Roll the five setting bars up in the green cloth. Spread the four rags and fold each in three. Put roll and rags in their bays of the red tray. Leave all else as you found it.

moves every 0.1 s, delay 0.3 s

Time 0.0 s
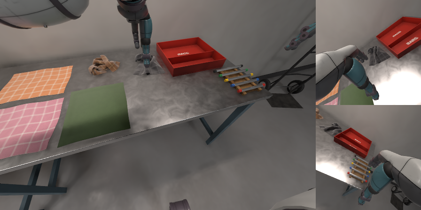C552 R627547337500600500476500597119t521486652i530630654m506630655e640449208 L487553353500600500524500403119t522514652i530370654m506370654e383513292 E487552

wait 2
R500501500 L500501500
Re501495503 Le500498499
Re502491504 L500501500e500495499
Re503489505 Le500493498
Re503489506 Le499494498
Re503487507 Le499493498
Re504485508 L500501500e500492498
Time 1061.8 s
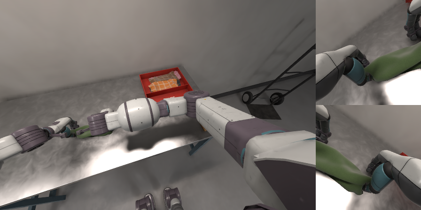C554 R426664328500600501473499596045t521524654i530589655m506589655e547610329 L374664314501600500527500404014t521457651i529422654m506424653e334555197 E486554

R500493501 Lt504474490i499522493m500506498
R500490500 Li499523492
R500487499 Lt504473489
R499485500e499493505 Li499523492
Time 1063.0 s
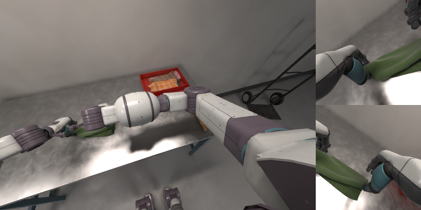C554 R426651328499600501473499596046t521525654i530591655m506591655e546605332 L373663314501600500527500404004t521452650i531425654m506430651e334555198 E486554

R488496494499498501500 Lt501498500i499507498m500498501
R489497494500498501500 Lt501500501i499506499m500498501
R491498496
R495500499500499500500
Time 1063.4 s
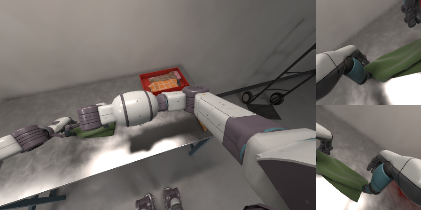C554 R424648327499600501472499596058t521519654i530597655m506598655e544605332 L373663315501600500527500404005t521452651i531425655m506429653e334555198 E486554

R499500500
R500500500 Lt501495499i500506498m500501500
hold
hold
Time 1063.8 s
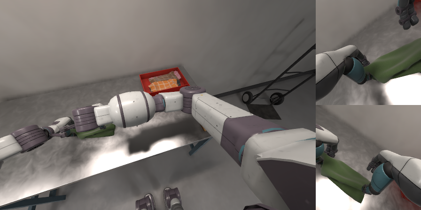C554 R421647325498600501470499595060t521518654i530598655m506598655e541605332 L373664314501600500527500404010t520456653i530425655m506427654e334555197 E486554

hold
R499501500
hold
hold
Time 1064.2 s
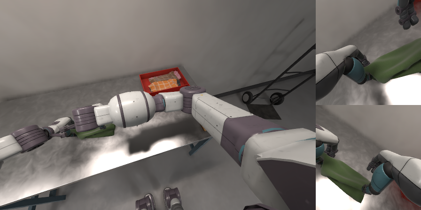C554 R421647325498600501469499595060t521518654i530598655m506598655e541605332 L373664314501600500527500404010t520457653i530425655m506428654e334555197 E486554

hold
hold
hold
R499500500t500499500i500501500 L500504499
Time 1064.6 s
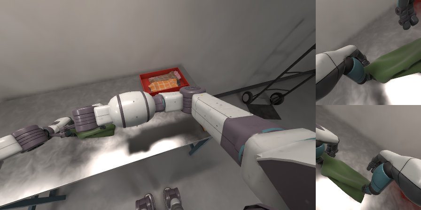C554 R421647325498600501469499595060t521518654i530598655m506598655e541605331 L373664314501600500527500404010t520457653i530425655m506428654e334555197 E486554

Rt500495500i500504500m500504500 L500503499500501500500
R498499500t500492500i500508500m500508500 L500502499500502500500
R498498499t500490500i500510500m500510500 L500501499500502500500
Rt501489500i500511500m500511500 L500499499500502500500
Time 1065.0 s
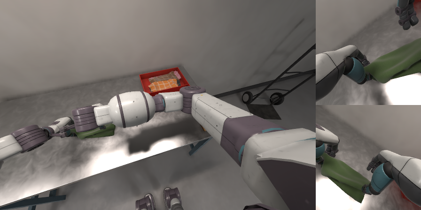C554 R421647324498600501469499595061t521518654i530599655m506599655e541605331 L374664314501600500527500404010t520457653i530425655m506428654e334555197 E486554

R499498499t501488500i500511500m500511500e498497502 L501498499500503500500
R498498498t500488500i500511500m500511500e498497502 L501497499500503499500
Rt500488500i500511500m500511500 L501496500500503499500
R498500498t500491499m500510499 L500495500500503499500
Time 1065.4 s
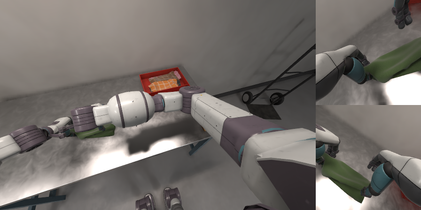C554 R420646324498600500469499595084t521506654i530611655m506610655e540605331 L374663314501600500524500403009t520456653i530426655m506428654e334555197 E486554

R498500498i500505500 L501495500500503500500
R498500498m500503500 L501494500500503499500t501496499
R497500498 L501494500500504499500t501495499i499504499
R497500498t500499500 L501494500500504499500m500501500
